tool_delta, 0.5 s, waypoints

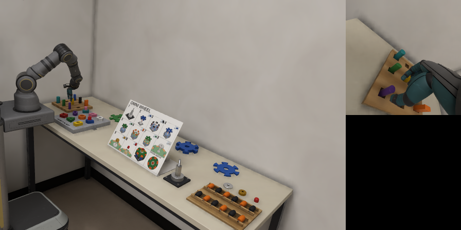R -664 700 2067, 0 100 0, -56 0 83, 26, tips 13 13 104, 13 66 105, 5 37 63. Base. Camera 1597, 4 33 94, 99 -13 0

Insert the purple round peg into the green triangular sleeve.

R502499534500500500493t500505500i500495500m500500499 B500500500
